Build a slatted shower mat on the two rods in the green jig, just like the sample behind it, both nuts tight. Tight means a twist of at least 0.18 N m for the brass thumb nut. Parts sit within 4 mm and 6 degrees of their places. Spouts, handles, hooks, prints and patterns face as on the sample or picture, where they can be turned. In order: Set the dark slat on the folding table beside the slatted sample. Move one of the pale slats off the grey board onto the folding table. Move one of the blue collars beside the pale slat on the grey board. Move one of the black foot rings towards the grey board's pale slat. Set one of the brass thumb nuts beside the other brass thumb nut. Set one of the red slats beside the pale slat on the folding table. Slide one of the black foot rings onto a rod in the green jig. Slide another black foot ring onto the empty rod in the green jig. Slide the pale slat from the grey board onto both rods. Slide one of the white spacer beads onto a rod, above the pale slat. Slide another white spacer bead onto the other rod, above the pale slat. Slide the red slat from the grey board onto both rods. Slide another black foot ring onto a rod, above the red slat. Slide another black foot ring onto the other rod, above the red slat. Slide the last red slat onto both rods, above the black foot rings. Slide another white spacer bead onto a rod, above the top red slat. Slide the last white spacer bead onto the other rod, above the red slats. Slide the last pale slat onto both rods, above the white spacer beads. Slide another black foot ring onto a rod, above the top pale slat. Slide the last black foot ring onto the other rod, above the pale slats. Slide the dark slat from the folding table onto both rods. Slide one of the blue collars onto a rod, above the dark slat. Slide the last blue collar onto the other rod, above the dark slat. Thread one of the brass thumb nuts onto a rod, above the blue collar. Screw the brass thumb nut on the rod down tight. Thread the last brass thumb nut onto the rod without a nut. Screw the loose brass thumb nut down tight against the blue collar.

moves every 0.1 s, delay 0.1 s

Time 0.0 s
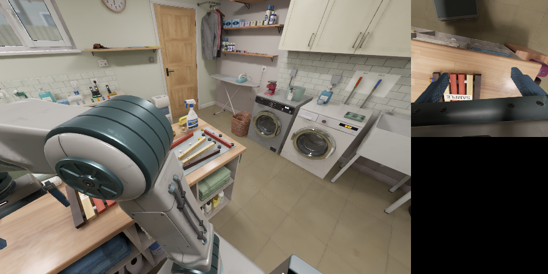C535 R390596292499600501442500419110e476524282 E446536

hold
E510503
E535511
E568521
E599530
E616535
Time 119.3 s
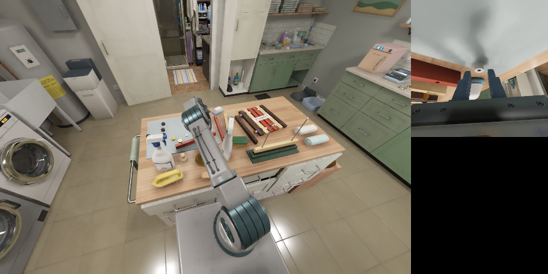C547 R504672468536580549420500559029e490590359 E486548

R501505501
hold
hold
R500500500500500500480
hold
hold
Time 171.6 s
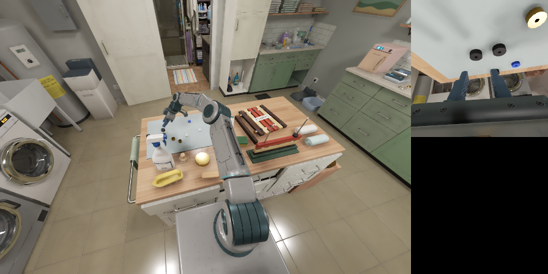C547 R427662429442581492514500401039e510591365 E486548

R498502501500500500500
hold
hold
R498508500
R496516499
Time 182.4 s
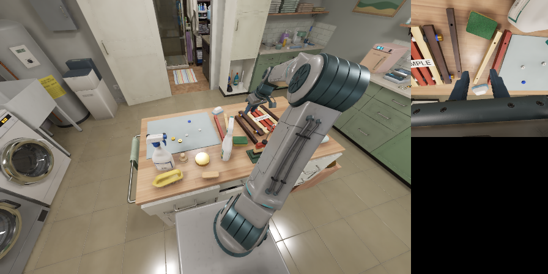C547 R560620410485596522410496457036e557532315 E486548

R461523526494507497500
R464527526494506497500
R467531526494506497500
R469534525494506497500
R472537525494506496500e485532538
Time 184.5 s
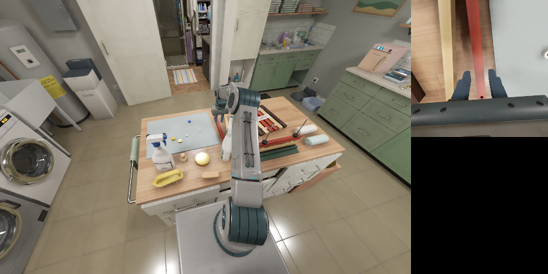C547 R525666439501600500402501481031e535571360 E486548

R500518500
R500515500
R500510500
hold
R500501500
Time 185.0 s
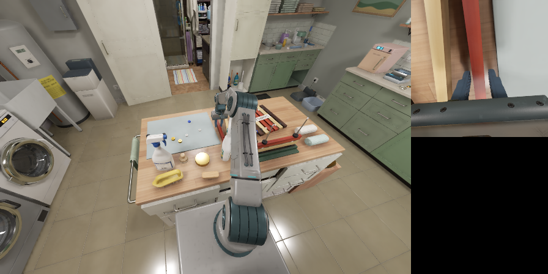C547 R525675439501600500402501481031e535576362 E486548

hold
hold
R500500500500500500479
hold
hold
hold
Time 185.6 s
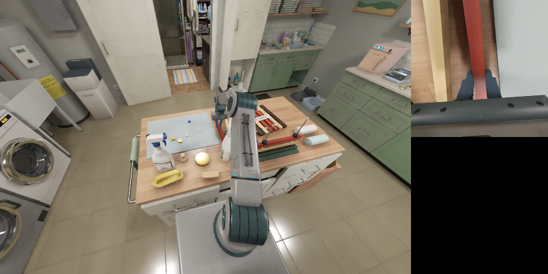C547 R525676439501600500402501481019e535576362 E486548

R501493500
R501483500
R503469502500502500500
R506457506500507500500
R510450510500512500500
R513447512500514500500
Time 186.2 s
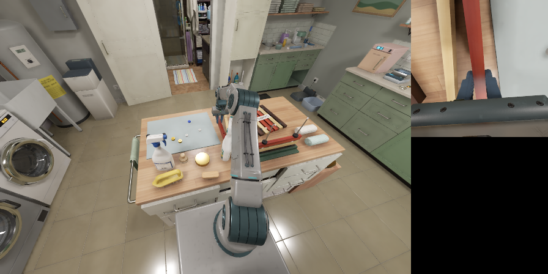C547 R527664440500600500401501486019e535571360 E486548

R514448512500515500500
R515448511500515500500
R518450509500516500500
R523452505500517500500
R529457499500518500500
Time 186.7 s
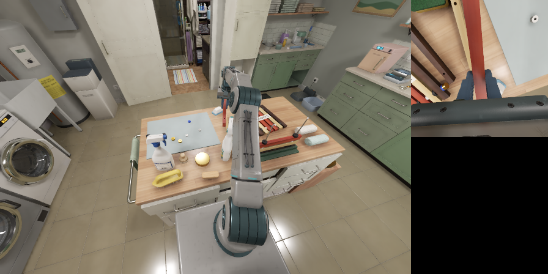C547 R534636446500600501401500514019e535569358 E486548

R536463493500519500500
R542472486499518500500
R545480480499517500500
R547488475500516500500
R547493472500515500500
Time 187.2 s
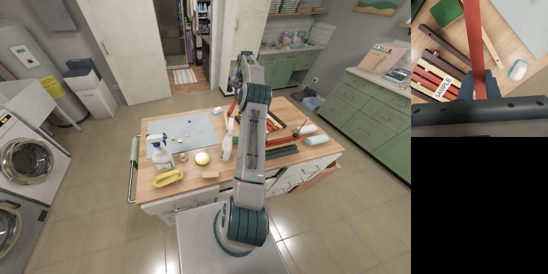C547 R554619441500600500411500546019e543563354 E486548

R546497470500515500500
R545498470500514500500e520480477
R544495468499514500500e519482477
R543493466499515500500
R541492465500515500500
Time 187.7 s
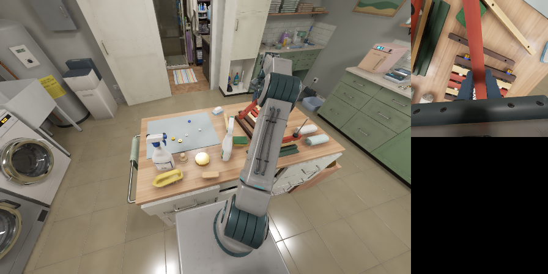C547 R578616425500600500427500568019e553550341 E486548

R538490464500515500500
R537487461500515500500
R535485460500516500500
R533483459499516500500
R531482459499515500500
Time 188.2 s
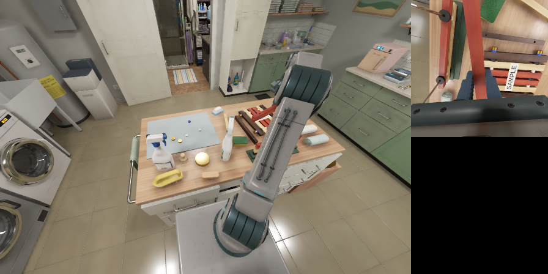C547 R599611405500600501449499586019e558540328 E486548

R529484460499514500500
R528487462500513500500
R522495470500510500500
R513505482500506500500
R505509493499503500500
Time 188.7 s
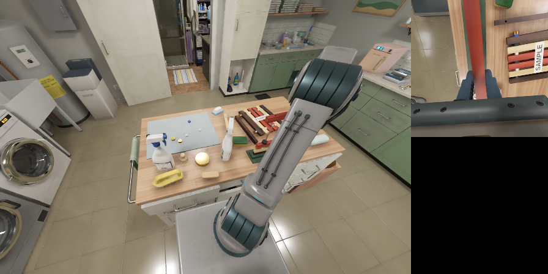C547 R614604385500600501472499596019e559534317 E486548

hold
hold
hold
hold
R500501500
R500503500499500500500
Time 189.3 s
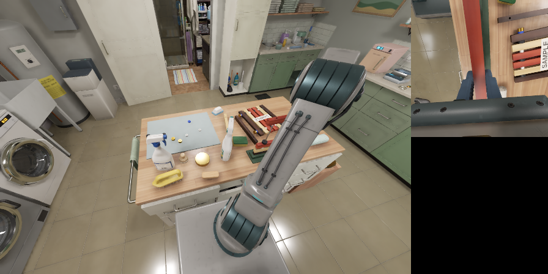C547 R615606383500600500474500597019e560534317 E486548

R500504500498500499500
R500504500
R499504500500500499500
R499504500499500497500
R498505500
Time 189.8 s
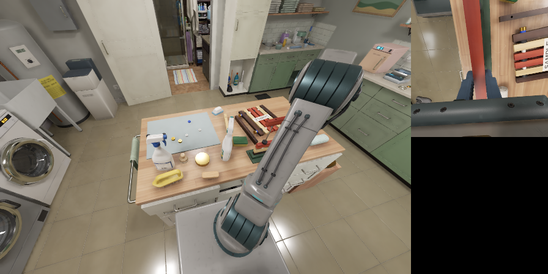C547 R615608383502600499474502597019e559534317 E486548

R499506501499500499500
R500506500
R500505500
R499507501
hold
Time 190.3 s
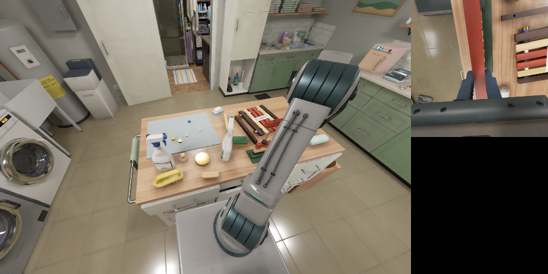C547 R615611383503600497474504597019e559534319 E486548

R500500500500500500500
R499500500500500500500
hold
hold
R499498500
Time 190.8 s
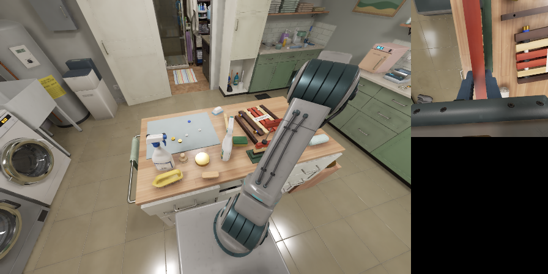C547 R615611383504600497474504597019e559534318 E486548

hold
R499498500500500500500
R500497499501500501500
R500495499502500502500
R501494499503500503500
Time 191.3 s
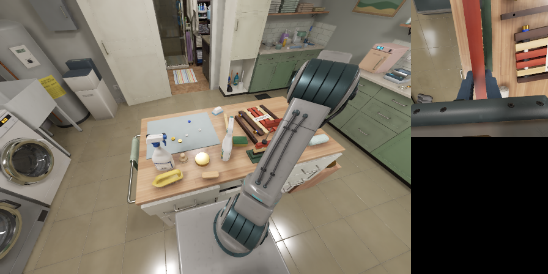C547 R615611383504600498474503597019e559534318 E486548

R501495499505500501500
R500498498505500499500
R499501498504500498500
R499504499
R499506500500500500500
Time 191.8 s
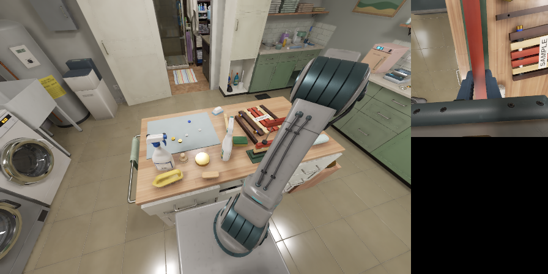C547 R615609383503600505474496597019e558532314 E486548

R499506500
R499505500
hold
hold
hold
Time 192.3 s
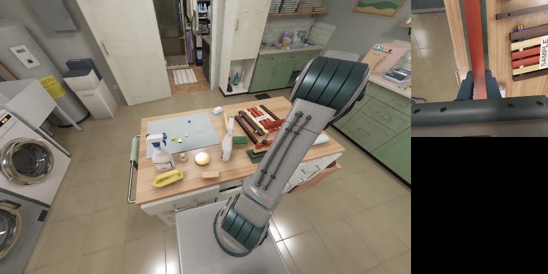C547 R615612383503600505474496597019e558532315 E486548

R500511500497500501500
R500524501495500502500
R500537502496500502500
R500544501
R500545499
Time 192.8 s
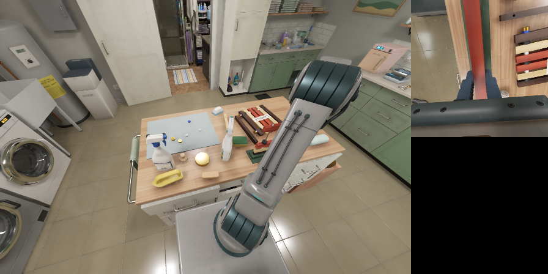C547 R615621383501600500474500597019e561535319 E486548

R500541500
R500530500
R500519500
R500508500
hold
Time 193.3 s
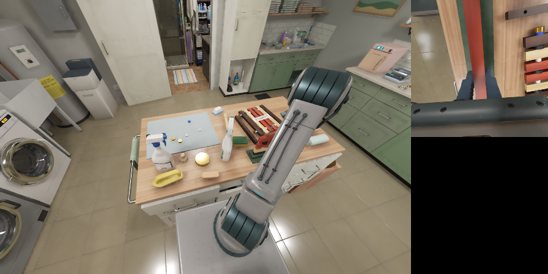C547 R615640383501600500474500597019e564540324 E486548

hold
R499500500500500500510
hold
R500498500
R500488500
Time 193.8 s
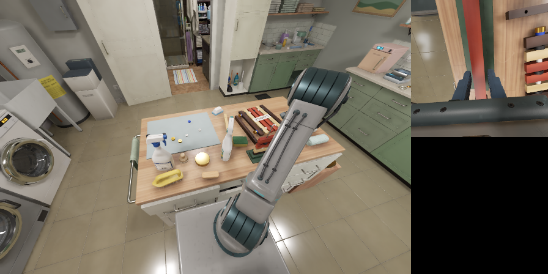C547 R615641384501600500474500597029e564540325 E486548

R498479501
R489476510500501498500
R479479521501501497500
R469489531501501495500
R464498535501502494500
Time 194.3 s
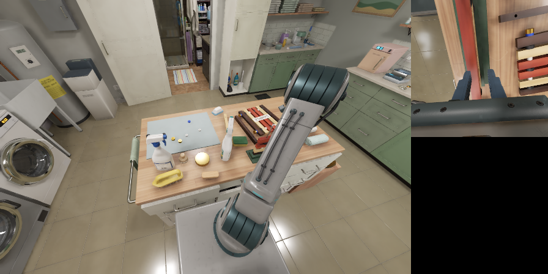C547 R611631388504600501475500597029e560538324 E486548

R461503537501503493500
R461503536501503494500
R459502534501502494500e479506516
R458502532501502494500
R456501529501502493500
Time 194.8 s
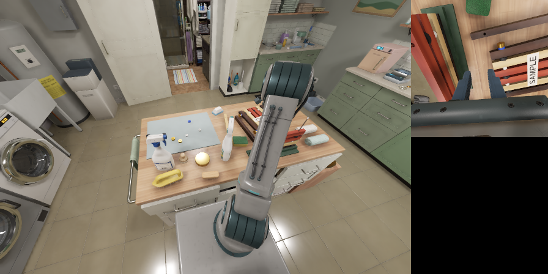C547 R591632407515599502480501598029e548540332 E486548

R453501525501503493500
R452502521501503492500
R451504517501503491500
R451507513501503491500
R450511511501503492500
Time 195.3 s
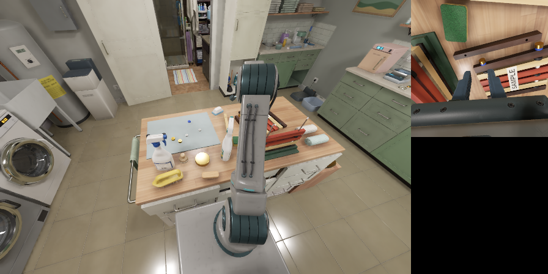C547 R566633420529596503485501599029e531543339 E486548

R451514509501502493500
R451517507501502494500
R451519506501502495500
R451520505501502495500
R452521505501502494500
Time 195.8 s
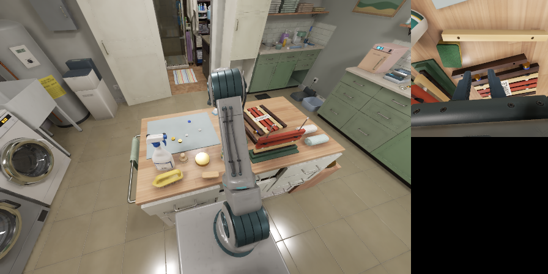C547 R539640425541591503489501599029e513549343 E486548

R452521504501502494500e470521509
R452521504501502494500
R452521504501502494500
R452522504501502494500
R452522504501502494500
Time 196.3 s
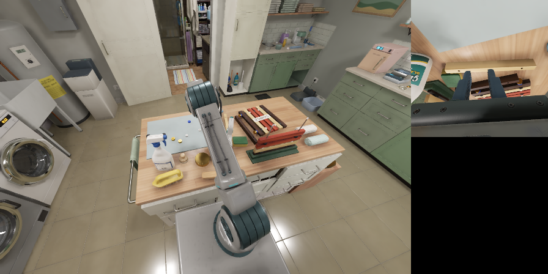C547 R513652427550586503494500600029e496562348 E486548

R455520503501502494500
R460518503501502494500
R469514502501502496500
R480509502500501498500
R491504501500500499500
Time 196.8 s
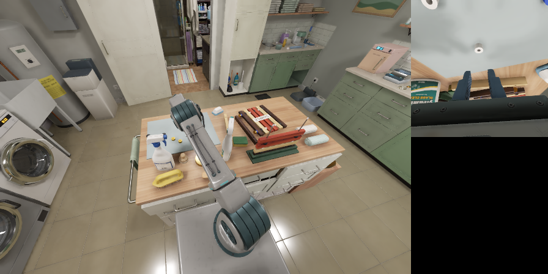C547 R491662429559581502498499600029e482580351 E486548

hold
hold
hold
hold
R502508500
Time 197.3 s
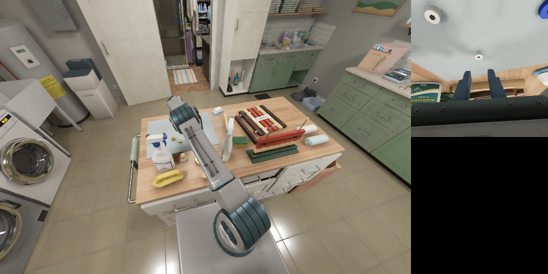C547 R488663429560580502498499600029e480583351 E486548

R505517500
R506522501
R506521501
R505519500
R504514500
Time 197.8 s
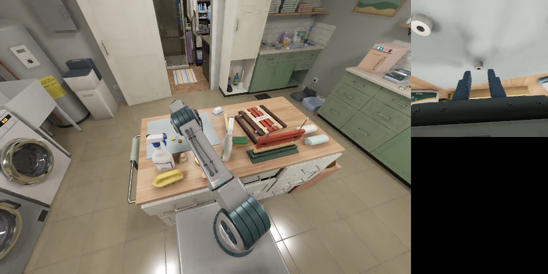C547 R491672429560580502498499600029e480587353 E486548

R502508500
hold
hold
hold
R500500500500500500480
hold
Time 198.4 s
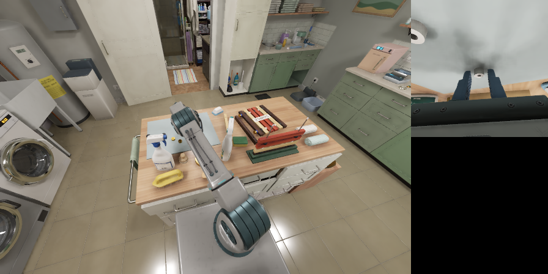C547 R491675429560580502497499600029e480589353 E486548

hold
hold
R500493500
R500481500500499500500
R504471500500495502500
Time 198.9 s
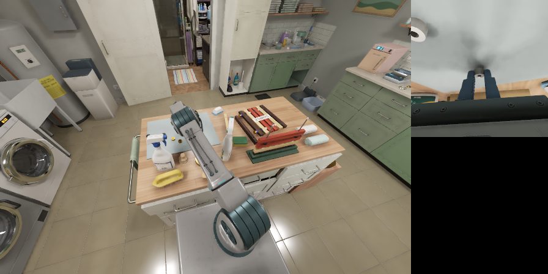C547 R491673429560580502497499600016e480588353 E486548

R510468500499489505500
R519466499498486509500
R528465497498487512500e536444488
R532466496497488514500
R531469497496488515500
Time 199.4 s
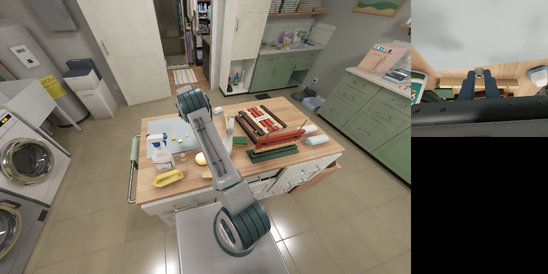C547 R501655429547588511477499597016e489566347 E486548

R530470497495488513500
R533468496495486511500
R538465496497485508500
R542463496498484503500
R542463496499484500500
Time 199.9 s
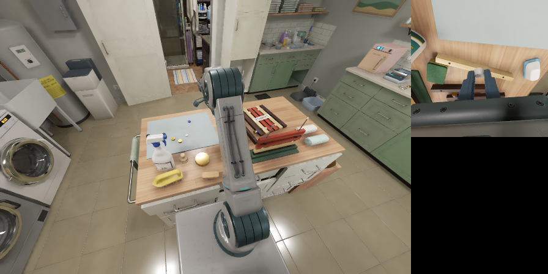C547 R519638427526596514453500589016e512546341 E486548

R542463496499484499500
R542462496500484500500
R543463496500484500500
R543463496500484500500
R543464495499483499500
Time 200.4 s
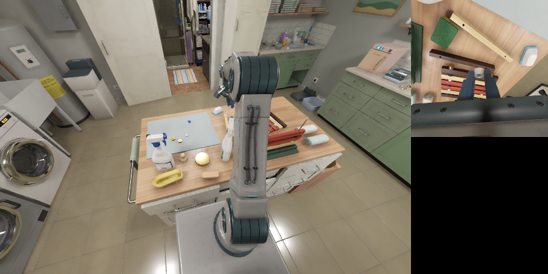C547 R542618424521596520429501571016e527536330 E486548

R545468492499483499500
R548474488500483500500
R550481485500482500500
R551489481500482500500
R551495479500483500500
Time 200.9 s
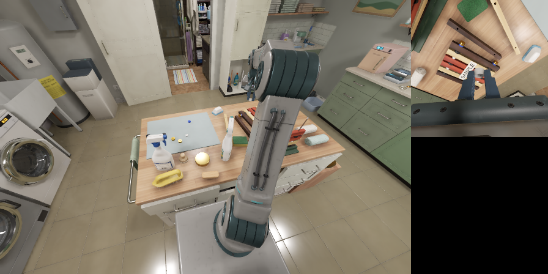C547 R567604418515596525411502545016e539530320 E486548

R551498477500484499500
R551500476499484499500
R551501476499483499500
R550500477502483499500
R548500479507484498500
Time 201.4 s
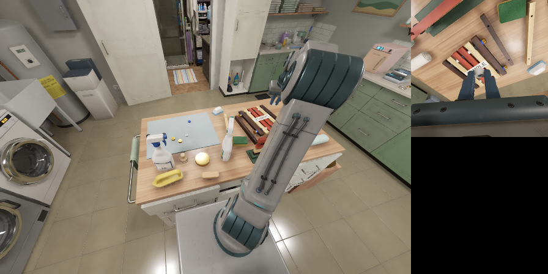C547 R592603407509596528402503519016e551529313 E486548

R545499481511486498500
R541499484514487498500
R538499485515487499500
R538498485516488499500e528504477
R539500484514487499500
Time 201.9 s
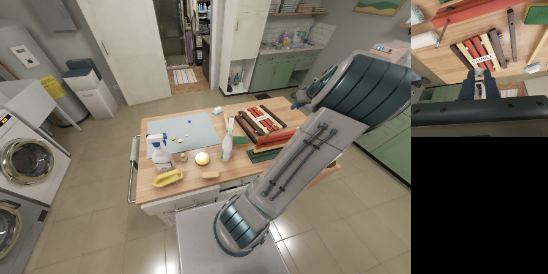C547 R617603396501587549401506491016e562528302 E486548

R540503483510487500500
R533508486506489500500
R520513491502493500500
R507512496
R501506499
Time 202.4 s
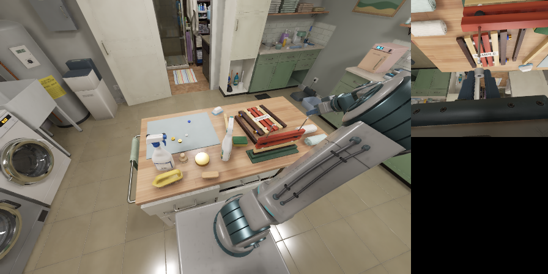C547 R632607389491580559404508475016e577534296 E486548

hold
hold
R500501500
R499503500
R499505500
R500505500
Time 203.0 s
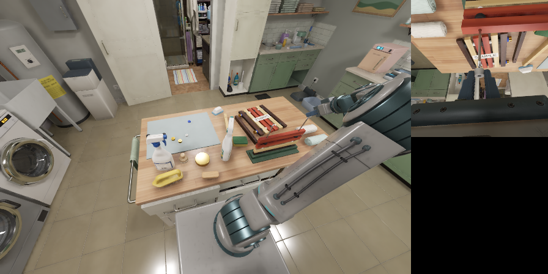C547 R632608389491580559404508475016e578535296 E486548

R500505500
R500505500
R499505500
R499506500
R500506500
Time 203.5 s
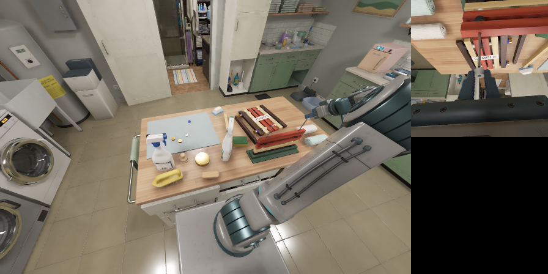C547 R632611389491580559404508475016e579535296 E486548

R500505500
R499504500
hold
hold
hold
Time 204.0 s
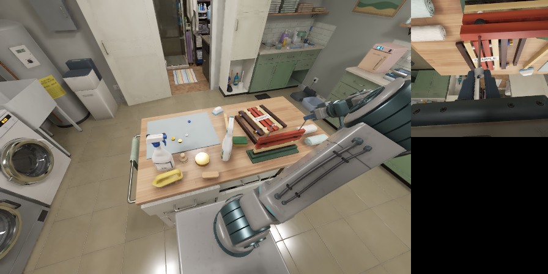C547 R632614389491580559404508475016e580536296 E486548

R500509500500499503500
R500519500499499505500
R500528500499500505500
R500532500499500503500
R500533500499500502500
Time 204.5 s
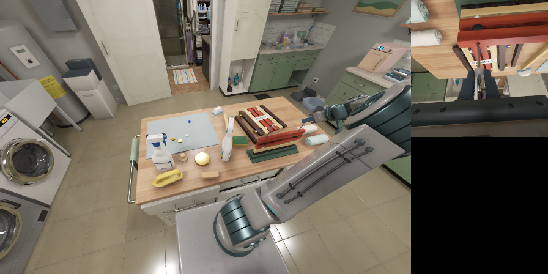C547 R632621389487580558403503474016e584539297 E486548

R500530500
R500522500
R500514500
R500507500
hold
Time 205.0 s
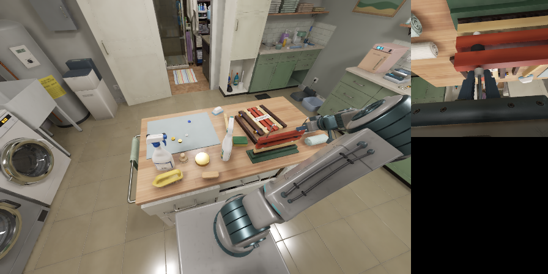C547 R633634389485580557403501474016e589544299 E486548

hold
hold
R500499500500500500513
hold
hold
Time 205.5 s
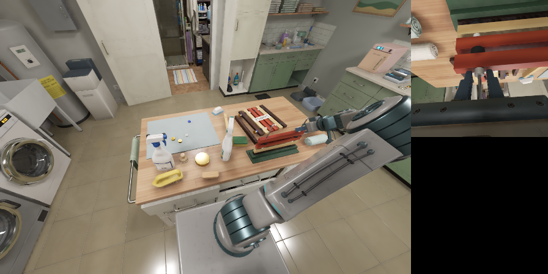C547 R633635389485581557403501474029e590544299 E486548

hold
R500498494
R502493484
R494485478498503499500
R478477481494507499500
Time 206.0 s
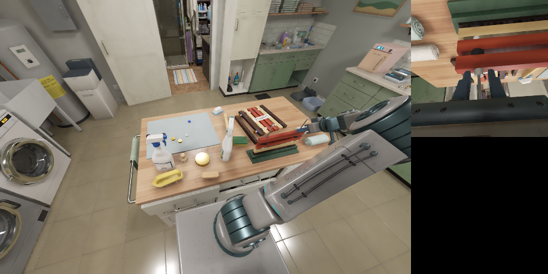C547 R633633385486581557403501475029e589543297 E486548

R465473487489510498500
R462474491485511497500
R463476492483510498500
R462475493483510499500
R459473494486511499500
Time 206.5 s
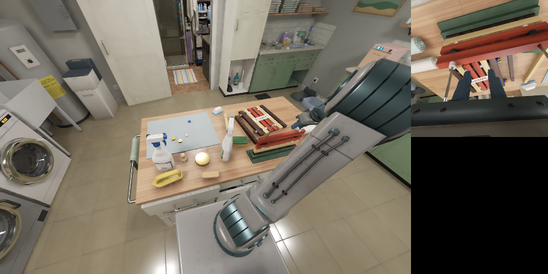C547 R615619378497592539400501492029e565528297 E486548

R454472495490513500500
R451473498494513501500
R450475502498513501500
R449479507500513500500
R447482510500514500500
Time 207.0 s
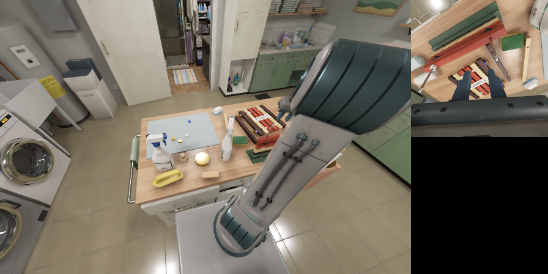C547 R590605378505596528401501516029e544521293 E486548

R447485513499514500500
R447489515499513501500
R447492518500513501500
R448495520501513500500
R448498521500513500500
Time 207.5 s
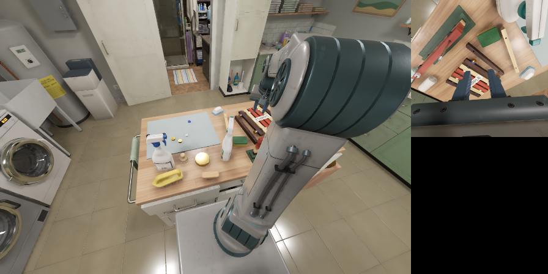C547 R562599386512596526408501539029e534519289 E486548

R449502522500513501500
R449506523500513501500
R449510522500514500500
R449514520500514500500e499508530
R450518519501514500500e498510532
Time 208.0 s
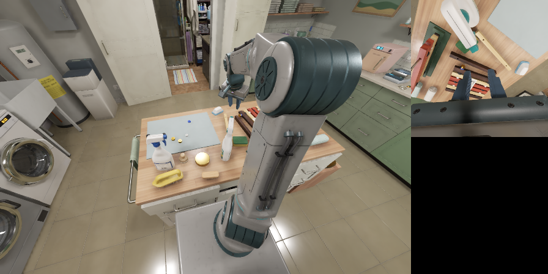C547 R534601398518596522420501561029e532521299 E486548

R453523517501514501500
R453527515500513501500
R455531513500513500500
R457534511500513500500
R459537510501513500500
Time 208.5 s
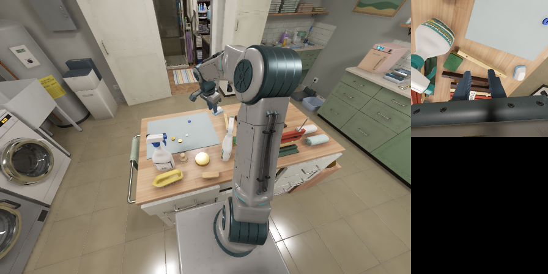C547 R509615406522596518438500578029e528528317 E486548

R461540508501513500500
R463541508501513498500
R465540508503512495500
R467538508505511490500
R470534507507511487500
